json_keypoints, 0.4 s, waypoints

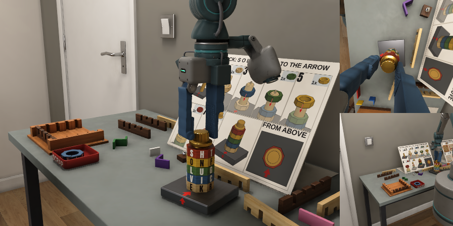R 622 -32 138, 0 -1 -100, 96 29 0, 42. Base. Camera 421 -676 340, 18 95 -24, 98 -19 0
{"arm": {"points": [622.2, -31.7, 258.0, 592.6, -41.3, 138.1, 651.9, -23.5, 138.0]}, "base": [0.0, 0.0, 0.000]}

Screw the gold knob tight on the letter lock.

{"arm": {"points": [611.6, -20.3, 258.3, 599.5, -48.8, 138.3, 622.8, 8.6, 138.3]}, "base": [0.1, 0.2, 0.000]}
